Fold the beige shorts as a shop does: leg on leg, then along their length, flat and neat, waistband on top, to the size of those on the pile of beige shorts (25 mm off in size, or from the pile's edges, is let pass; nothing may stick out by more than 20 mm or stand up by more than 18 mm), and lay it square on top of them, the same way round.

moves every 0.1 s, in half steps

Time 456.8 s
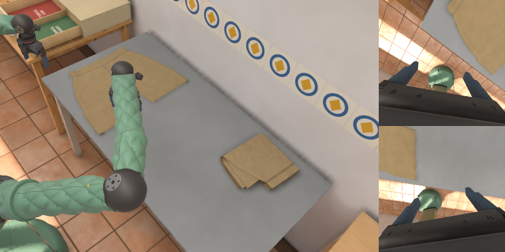C552 R454763478500600500590500456110e469699352 L336778561500600500590500456110e211740556

R496496498 L496498498
B501502499
B505506495
B510511489
R498498504 L498500504 B515516484
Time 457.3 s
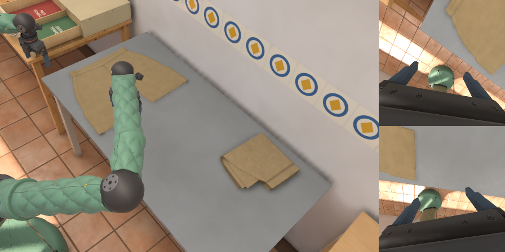C552 R454763478500600500589500454110e467698353 L338778563500600500589500454110e212740561

B520521480
B525526476
B529530472
B532534468
B534536466
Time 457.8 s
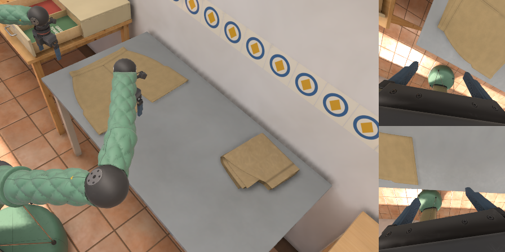C552 R456763483500600500584500445110e456698356 L349778579500600500584500445110e223741587

B535537465
B538540462
B539540461
B539540462
B538539463
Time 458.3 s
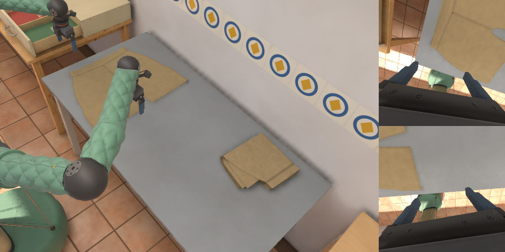C552 R459763487500600500575500434110e441699361 L367778597500600500575500434110e243740623

B535536465
B533535466
B529531471
B526527474
B522523478
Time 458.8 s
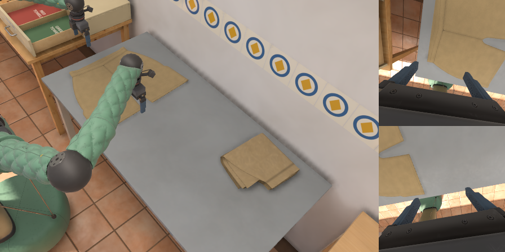C552 R461763489500600500567500426110e429699366 L383778610500600500567500426110e264740651

B517519483
B513514487
B507508492
hold
hold
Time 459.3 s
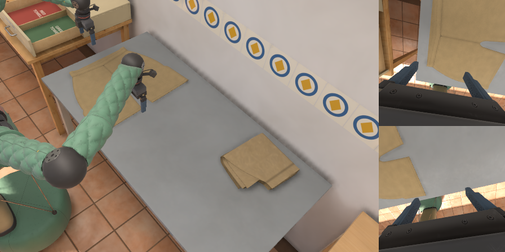C552 R462763490500600500564500423110e424699368 L387778613500600500564500424110e271740660

hold
hold
hold
hold
hold
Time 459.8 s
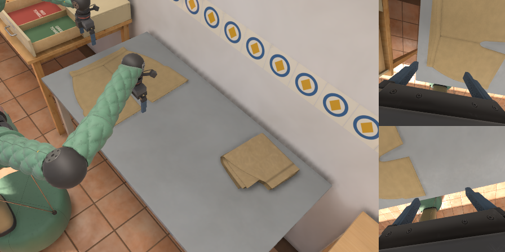C552 R462763490500600500564500423110e425699369 L388778613500600500564500424110e271740660

hold
hold
hold
hold
hold
R498496498500502500500
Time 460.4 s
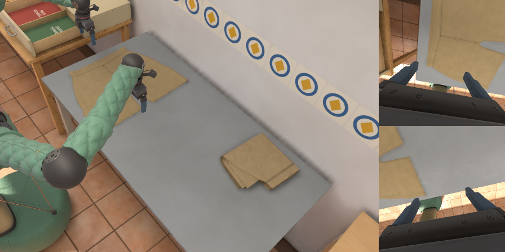C552 R462763490500600500564500423110e425699369 L388778613500600500564500424110e271740660

R500496494
R501494492502504500500
R503494490504506500500
R505494488504506500500
R505494486502508500500e500498500
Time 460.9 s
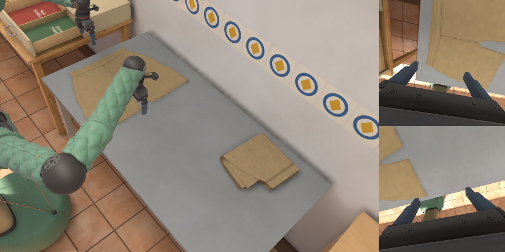C552 R464763487499600502560502420110e424701366 L388778613500600500564500424110e272740660

R507494484502510502500e498496500
R507494482504510502500e498504494
R509494479506512502500e499510490
R510492477506512502500e497510488
R512494475506514502500e497510488
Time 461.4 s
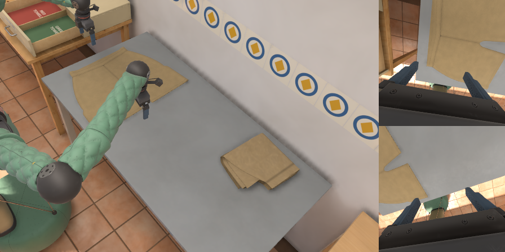C552 R467762482497600507551508415110e422704360 L388778613500600500564500424110e271740660

R512496475506514502500e499514486
R512496473506516504500e499516486
R512496473508516505500e497516484
R514496473508516505500e497518482
R514498471508518505500e497520482
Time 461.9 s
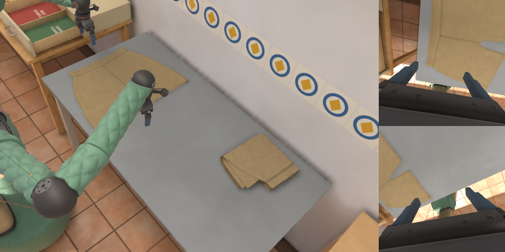C552 R471762474495599515537516408110e419710352 L388778613500600500564500424110e271740660

R512502469508520507500e497524482
R512502469510520507500e495526480
R514504471509520509500e499528482
R514504471509520509500e499530482
R514508471509520509500e501536482
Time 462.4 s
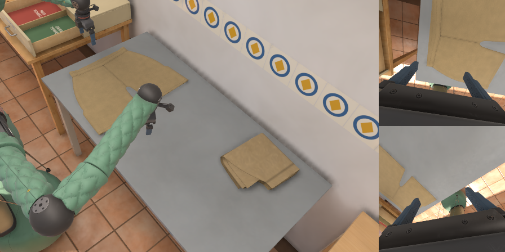C552 R476764466491596525517526405110e417720344 L388778613500600500564500424110e271740660

R514508473509520509500e501536484
R514512477511520511500e503536486
R511512479511518513500e503538486
R511514481511520513500e505542488
R511516485511520513500
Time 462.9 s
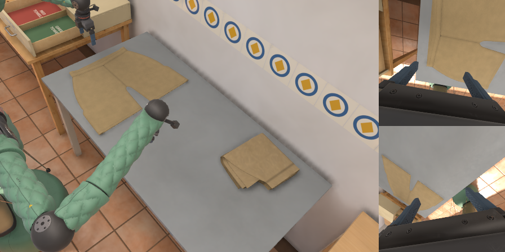C552 R480768460486592538496537407110e416734337 L388778613500600500564500424110e271741660

R509518487511518515500
R509520491511518515500
R508520497511518515500e512546499
R506520500509516517500e518558501
R506522506509514517500e524570506
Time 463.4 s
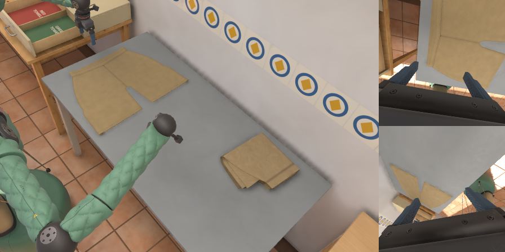C552 R484774460480584550475544414110e417747334 L387778613500600500564500424110e271741660

R505524512511514517500e525574510
R505524516511514519500e529582514
R505522522509514521500e535590520
R502520530509512519500e540586527
R502520536509510519500e538586531
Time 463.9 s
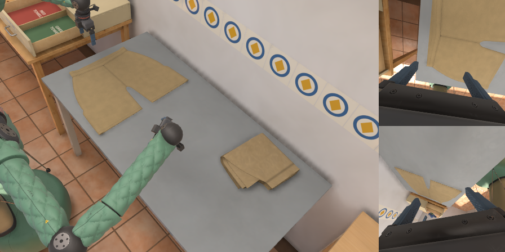C552 R486781466472575560456546423110e422761336 L388778613500600500564500424110e271741660

R502516538507508518500e540582535
R501514540505508518500e540574539
R499512544505508518500e539568543
R501510544503506518500e539558545
R503508542499504516500e539552549
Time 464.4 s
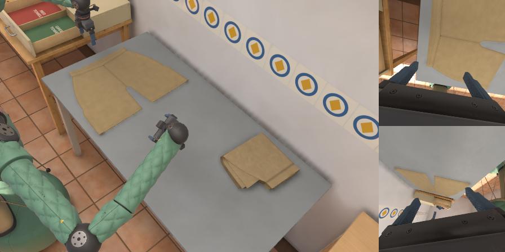C552 R488786478464567565443539428110e430776344 L388778613500600500564500424110e271741660

R506502538497504514500e537542549
R506504532495504512500e533530544
R508500529493504512500e533524544
R508498527491504509500e535520548
R510496525490504507500e535516550
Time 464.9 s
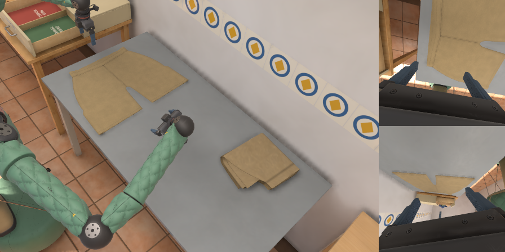C552 R491787487458567562437528428110e438782355 L388778613500600500564500424110e271741660

R512496525490502507500e533510548
R512498525488502505500e535506552
R510498533488502503500e535506554
R505498540488500503500e534502556
R503500548488498501500e538502565
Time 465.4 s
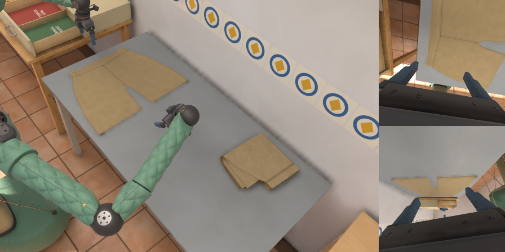C552 R494788496455571554435516426110e445782366 L387778613500600500564500424110e271740660

R500500558488498499500e539498571
R497502570486496497500e543498583
R491504578486494495500e542496589
R486504587486494493500e540488591
R484500589489494489500e538482593
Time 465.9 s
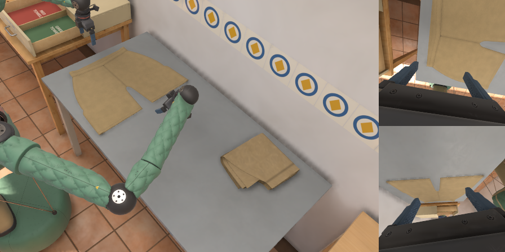C552 R493789517456579543439509421110e455779385 L388778613500600500564500424110e271740660

R480498589489492487500e534480592
R476496591487492487500e532476598
R476494587487492487500e526476594
R474492585489492485500e524470596
R477488577489494485500e520468592
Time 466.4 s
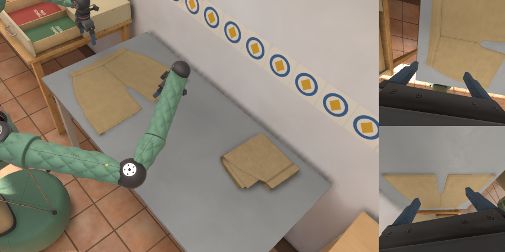C552 R488789541463588530446506416110e463771407 L388778613500600500564500424110e271740660

R477484573489494485500e514464589
R475486571487494483500e510462587
R476484567487494481500e508458589
R478482559489496483500e505462580
R481482553489496483500e501458576
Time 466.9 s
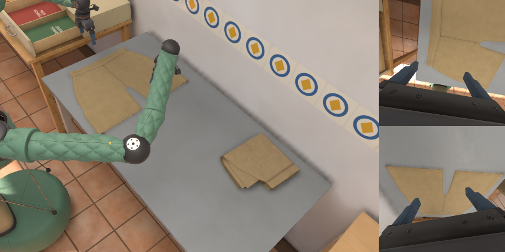C552 R483786559476596517452503413110e465759427 L387778613500600500564500424110e271740660

R485486545489496481500e499460574
R490484537487496481500e496462566
R494484530487498481500e494462560
R501486520487498481500e493462552
R505488512485498481500e493468552
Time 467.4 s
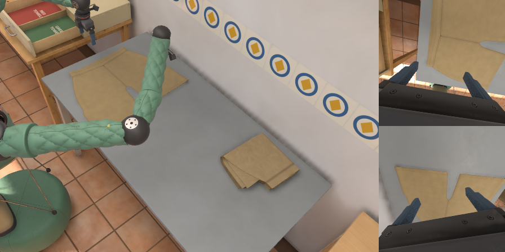C552 R482783568493600504455500411110e464747440 L387778613500600500564500424110e271740660

R510488505485498481500e493474548
R512488499485498483500e491472540
R516490493485500483500e492476534
R519490487485500483500e492478530
R521490483487500485500e492478524
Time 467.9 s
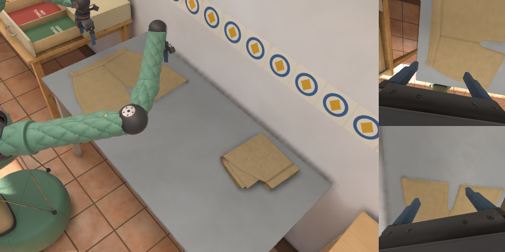C552 R486780566509599490455495411110e462738447 L387778613500600500564500424110e271740660

R521488481487500487500
R519488481487502487500
R517492483489502489500
R515492485491500491500
R511492487492500493500
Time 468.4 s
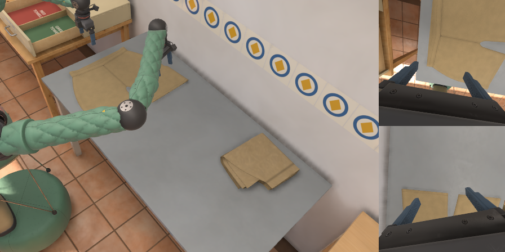C552 R492779562518596479454490412110e460734448 L387778613500600500564500424110e271740660

R507492488494502494500
R505492492496502496500
R502494494498500498500
Re499500518
R498498498
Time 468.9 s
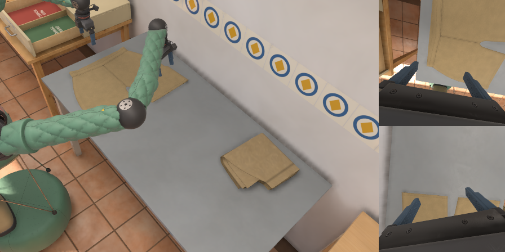C552 R493778561520595477453489413110e460732448 L387778613500600500564500424110e271740660

hold
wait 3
R496496498
hold
hold
R502502504500502500460 L504504506500492500460
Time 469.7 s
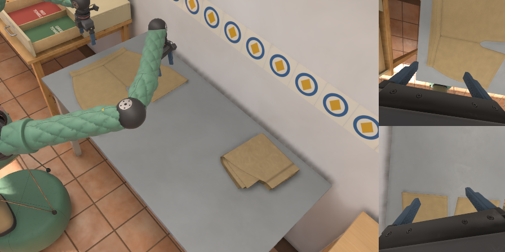C552 R493778561520595477453489413110e460731448 L387778613500600500564500424110e271740660

R507510512502502502460 L509512517500486500460
R511518521504504502460 L513518523500482500460
R513520523504504502472 L516520525500478500468
R513520523504504502500 L516520525500476500500
R512522525504506502500 L516522527500474500500
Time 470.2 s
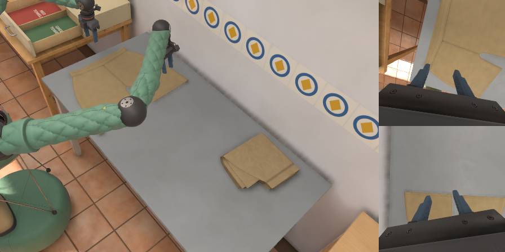C552 R496783566517596478450490414052e460735453 L391783619499600500577500437052e273742660

R512526525506506502500 L518526529502474498500
R516526527506506502500 L522528531502472498500
R516528531506506502500 L522526533500470500500
R518530533506506502500 L524528536500468500500e526514498
R518530531506506502500 L524532538500468500500e524514498
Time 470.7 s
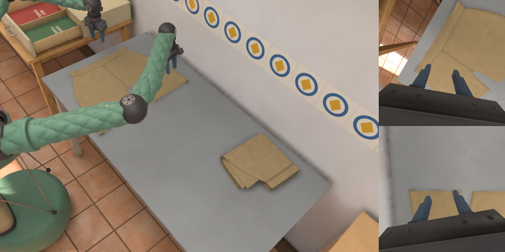C552 R501792575513597482445492417052e460740461 L398792629500600500592500460052e275745660

R518530533506506502500 L524530536500466498500
R518532533506506502500 L523530540502464498500
R518530535506508502500 L525532540502466500500
R520534535508508503500 L525534540500466500500
R520534533508506503500 L526532538500466500500
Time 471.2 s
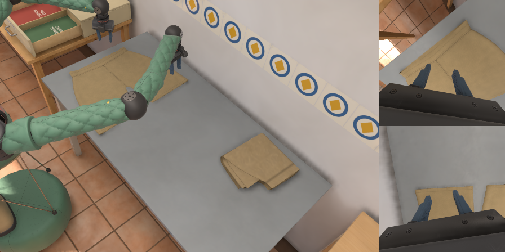C552 R507801585509599487440495421052e459747471 L405801640500600500600500492052e280749660

R520532533506506502500 L526532538502466500500
R520532533506508502500 L526530538502466498500
R518530535506506502500 L523530540500466498500e536518494
R518532533506506502500 L524532538500466500500
R518530533506506502500 L524530536502468500500
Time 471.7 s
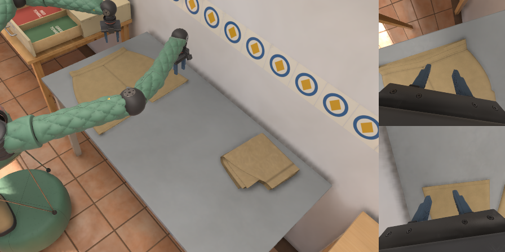C552 R512811595505599491435497424052e456754483 L412811652499600500597501525052e285753659

R518530529506506502500 L524528534502468498500
R516526529506506502500 L522526533500470498500
R516524527506506502500 L522526531500470500500
R514526525506506502500 L520526529502472500500
R515524523506506502500 L518524527502474500500
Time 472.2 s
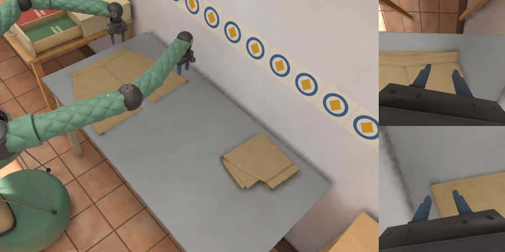C552 R517819604502600496430498428052e452760495 L419820661500600500586500552052e291757658

R513520521504506502500 L518520527500476498500
R509520521504504500500 L517518523500478498500
R507516516504504500500 L513516521502480500500
R505512510 L511512517502484500500
R500506504502502500500 L507504509
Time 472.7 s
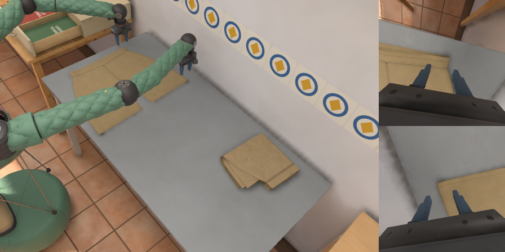C552 R521825610500600499428499431052e446765506 L423825668500600500573500568052e296760657

R498500496 L502498500500498500500
hold
hold
hold
hold
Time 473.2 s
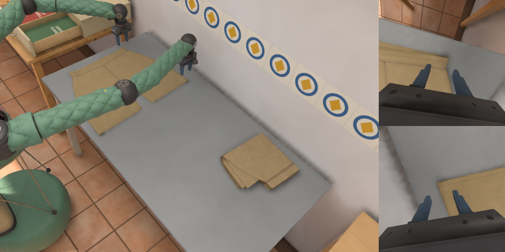C552 R521826610500600500427500431052e446765506 L423826668500600500573500569052e296760656

L500496496
L498494494
hold
hold
L500496498
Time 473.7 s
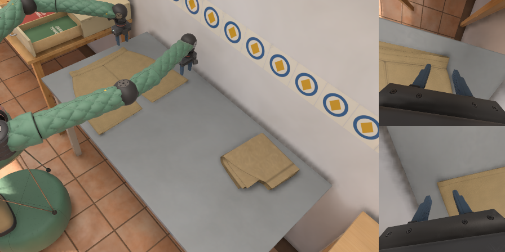C552 R521826610500600500427500431052e446765506 L423825668500600500573500569052e296760657

hold
R494502494 L500502498
R493512491 L500512498
R493522490 L500522498
R495528490 L500528498
R495528492 L498528498e520522493
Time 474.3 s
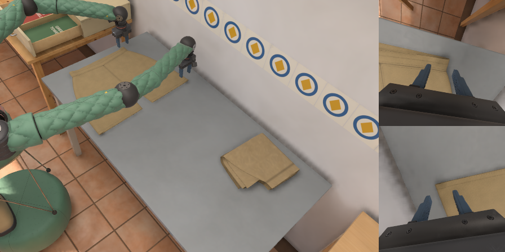C552 R521831610500600499427500431052e447767504 L424830668500600500573500569052e297762656

R495528492 L498528498e520522493
R495524492 L498524498e523522491
R494522494 L500522498
R494522496 L500520498
R498510498 L500510498
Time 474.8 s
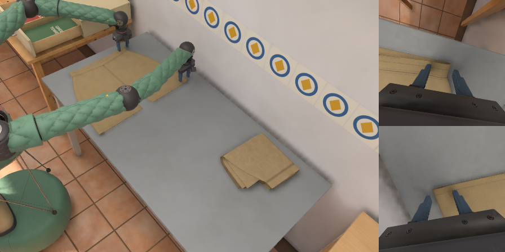C552 R520838609500600500427500431052e448771503 L424838669500600500573500569052e297765656

R496512494 L498512496
R496510494 L498510496
R496506494 L500506496
R496506496 L500506498
hold
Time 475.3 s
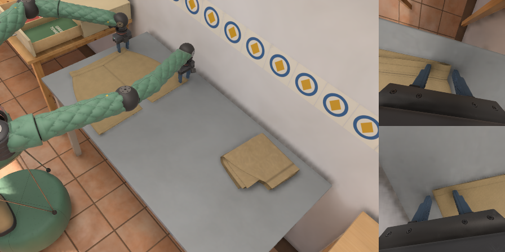C552 R520840609500600500427500431052e447773504 L423840669500600500573500569052e298766656

R498506496
hold
hold
R498504496502500500497 L500504496502500498497
R496502496 L498500496
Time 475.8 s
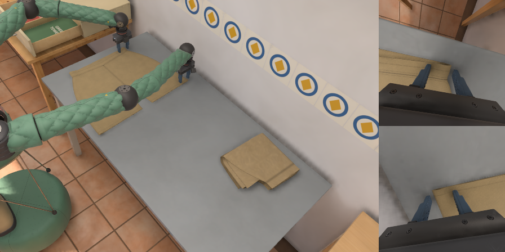C552 R520840609499600499427499431052e447773505 L423840669500600500573500568052e298766656

R496502494 L498500496500500498496
R496502494502500498497 L498500496
R495502492 L496500496502500500497
R495502492500500500497 L494500494
R495502492500500500500 L494500494500500500497
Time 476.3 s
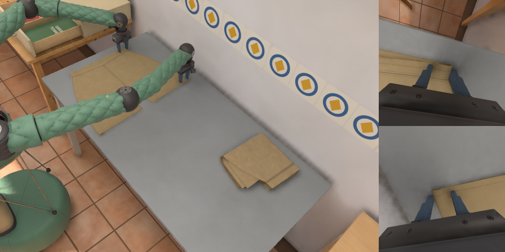C552 R519840608499600499427499431043e448773503 L423840668500600500573500568045e297766657

R494502494502500498497
R494502494 L496500494500500498497
R494502494502500500497 L494500494
R494502494500500500500 L494502496502500500497
R496502494500500500497
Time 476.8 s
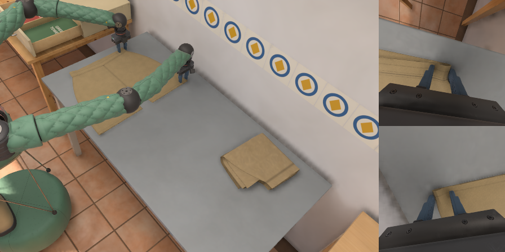C552 R519840608500600500427500431037e449772501 L422840667500600500573500568036e296766657

R496502494 L498500496500500500497
R498502494502500500497
L498502498500500500497
R498502494500500500497
L498500498502500500497
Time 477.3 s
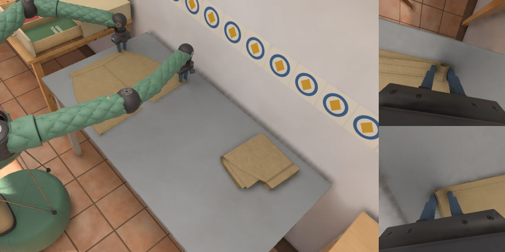C552 R518840608499600500427499431029e449772500 L422840667500600500573500568031e296766657

R498502496500500498497
L500502500500500500497
R500502496502500500497
L498500498500500500497
R498502496500500500497
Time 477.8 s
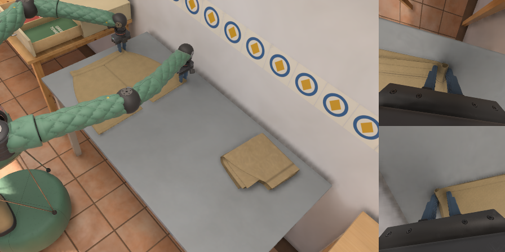C552 R518840608499600500427499431024e449772500 L422840667500600500573500568023e296766657

L498502498502500500497
R500502496500500498497
L500500498500500500497
R500502496502500500497
L500502500500500500497
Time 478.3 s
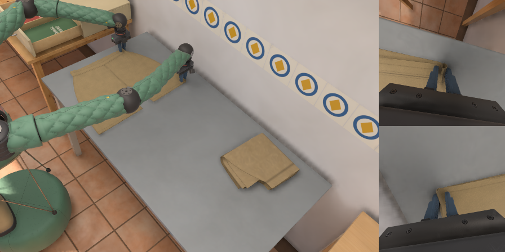C552 R518840608499600500428499431017e449772501 L422840667500600500573500569017e296766657

R498502494500500498497
L498500498502500500497
R498502496500500500497
L498502500500500498497
hold
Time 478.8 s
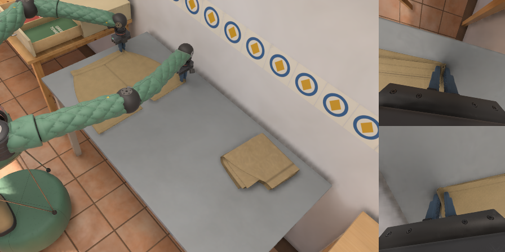C552 R518840608500600500428499431012e449772501 L422840667500600500573500569010e296766657

hold
hold
R498502494500500500496 L498500498502500502496
L496500498502500500504
R499502492500500500497 L496500498500500500504
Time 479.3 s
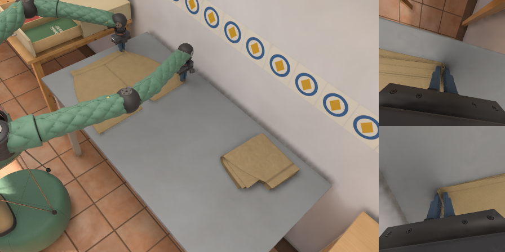C552 R518840608500600500428499431009e449772501 L422840667500600500573500569009e295766657

R497502492
R499506492500500500497
R498504494
L498500498
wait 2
R498506494500500500504
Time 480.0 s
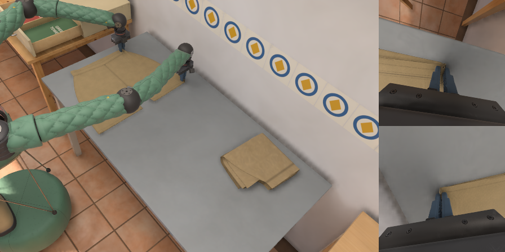C552 R518839608500600500428499431004e450772500 L421840667500600500573500569009e295766657

R498498494 L496494498
R498484494 L496486496
R496470494 L496478496
R494456494 L496474496500500500504
R493446491502502498504 L494464496
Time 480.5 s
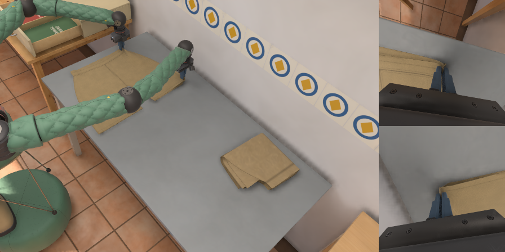C552 R517833607500600500427500431003e451769498 L421836666500600500573500568005e295765657

R489436487 L492458493502500500504
R487430481500500500500e495476510 L491456489
R481428479e497470508 L489456487
R477426476 L487456487
R474430472 L485456485
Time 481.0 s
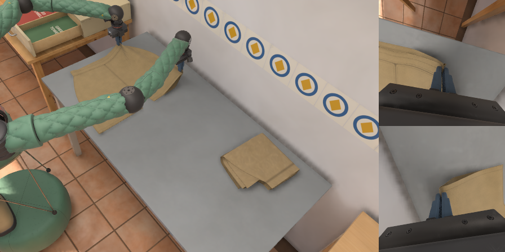C552 R513814603500600500427500431003e454758489 L418824664500600500573500568004e291759658

R470432468 L483458481
R464436464 L479460481
R460438461 L477460478e496490500
R457440457 L475462476e496486500
R455442455 L474466474
